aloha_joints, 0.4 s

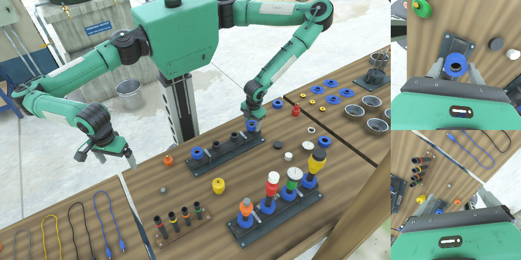R joints 73 79 -64 111 -90 99 -103, 489 -465 321, 0 0 -100, -71 -70 0, 110. L joints 98 32 -131 121 75 -55 -168, 431 147 100, 0 0 -100, 98 19 0, 62. Torso joints 771. Base. Camera 1093 -414 983, -64 26 -72, 47 87 -11
[1.702, 0.565, -2.285, 2.115, 1.306, -0.961, -2.927, 0.57, 1.267, 1.375, -1.118, 1.944, -1.572, 1.729, -1.793, 1.00, 0.771, 0.000, 0.000, 0.000]

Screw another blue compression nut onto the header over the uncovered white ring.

[1.698, 0.569, -2.279, 2.112, 1.314, -0.964, -2.901, 0.57, 1.266, 1.376, -1.118, 1.944, -1.572, 1.728, -1.794, 1.00, 0.771, 0.000, 0.000, 0.000]
